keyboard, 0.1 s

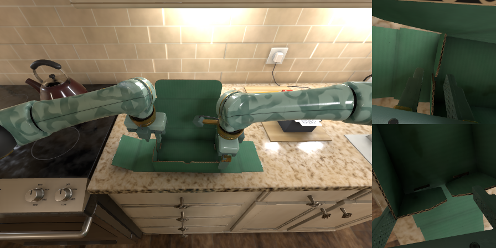R 116 439 308, 1 99 16, 6 -16 99, 103. L -112 421 344, 2 98 20, 100 -1 -10, 29. Base. Head 0 46. Camera 511, 0 72 70, 100 0 0

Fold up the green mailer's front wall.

R> x1 L> a15 r6 s8 k2 q1 l1
